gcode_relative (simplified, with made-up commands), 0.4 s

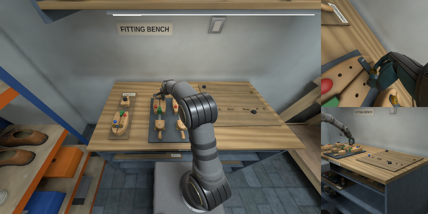R 586 145 58, -1 0 -100, 99 16 -1, 5, tips 14 25 90, 15 50 91, 6 36 56. Base. Head 0 49. Camera 17 159 623, 65 0 -76, 0 -100 0

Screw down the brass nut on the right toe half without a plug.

G91 G1 X-0.6 Y-0.7 Z2.4 A0.2 B-0.1 C-46.1 S0.0
M100 (middle) 0.0 0.0 -1.6
